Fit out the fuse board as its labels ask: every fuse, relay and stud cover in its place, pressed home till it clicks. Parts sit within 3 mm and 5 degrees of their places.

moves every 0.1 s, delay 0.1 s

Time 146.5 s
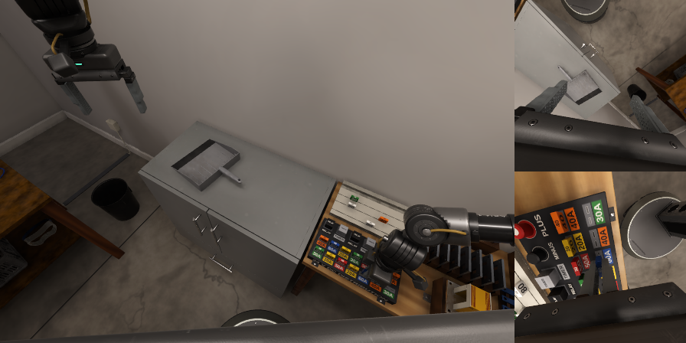C552 R586689296500600500449500414008e639588285 L421578353500600500400500495110e392497299

R500505500
R500506500
R500507500
R500509500
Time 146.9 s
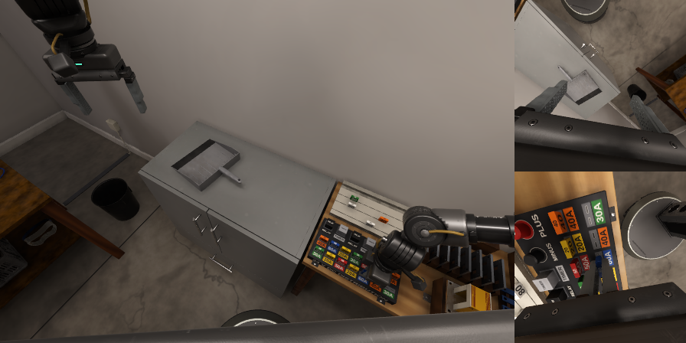C552 R586691296500600500449500414008e639589285 L421578353500600500400500495110e392497299

R500512500
R500515500
R500516500
R500514500
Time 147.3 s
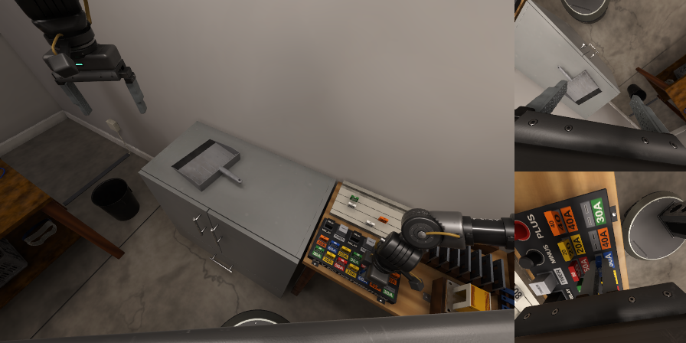C552 R587694297500600500449500414008e639590286 L421578354500600500400500495110e392497299

R500511500
R500505500
R500500500
R500498500
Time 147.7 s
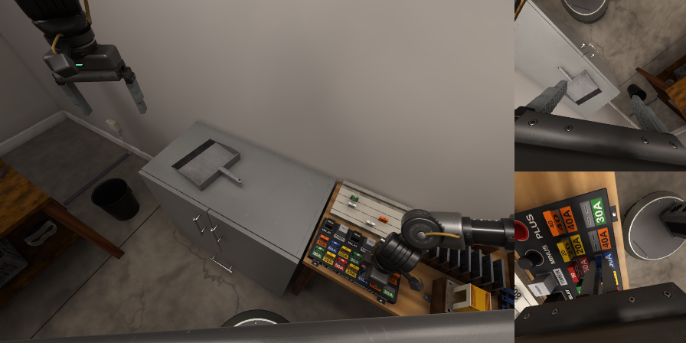C552 R587694296500600500449500414008e638590285 L421578353500600500400500495110e392497299

hold
hold
hold
hold
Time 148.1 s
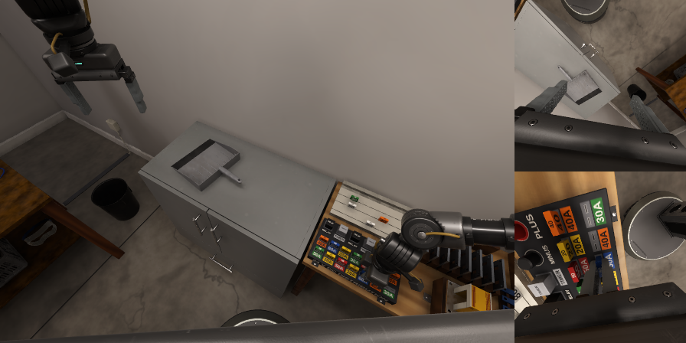C552 R586694296500600500449500414008e638590285 L421578353500600500400500495110e392497299

R500498500500500500510
hold
hold
hold
